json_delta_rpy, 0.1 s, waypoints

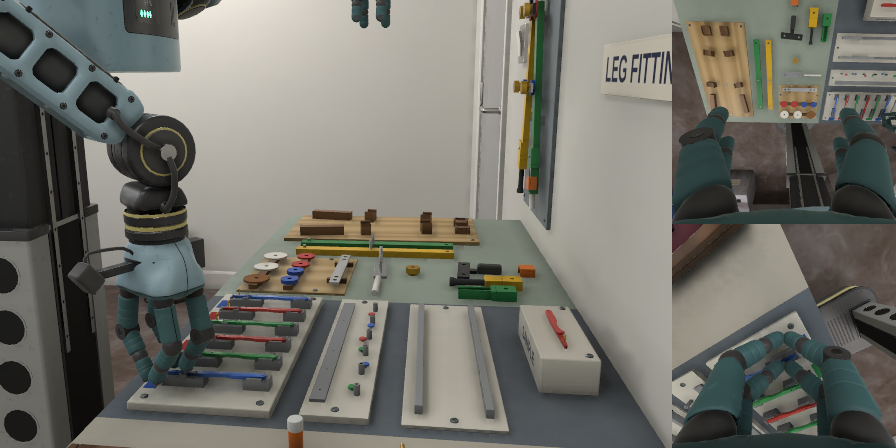R 261 -376 30, 0 0 -100, -86 51 0, 0, tips 19 -7 131, 19 7 131, -19 8 131, -19 -7 131. L 434 124 409, 0 0 -100, 0 -100 0, 112, tips 19 66 131, 19 -66 131, -19 -66 131, -19 66 131. Base. Camera 515 -957 316, -13 97 -23, 99 13 -1

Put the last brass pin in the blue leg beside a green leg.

{"right": {"position": {"x": 0.3, "y": -2.0, "z": 0.0}, "rotation": {"roll": -0.1, "pitch": -0.4, "yaw": 12.6}, "thumb": {"thumb_x": 0.0, "thumb_y": 1.4, "thumb_z": 0.4}, "index": {"index_x": 0.0, "index_y": -2.2, "index_z": -0.8}, "middle": {"middle_x": 0.0, "middle_y": -2.6, "middle_z": -0.6}, "ring": {"ring_x": 0.0, "ring_y": 2.0, "ring_z": 0.0}}, "left": {"position": {"x": -0.2, "y": 0.3, "z": -0.7}, "rotation": {"roll": 0.0, "pitch": -0.1, "yaw": 0.0}}, "base": {"forward": 0.1, "left": 0.0, "turn_left": 0.0}}
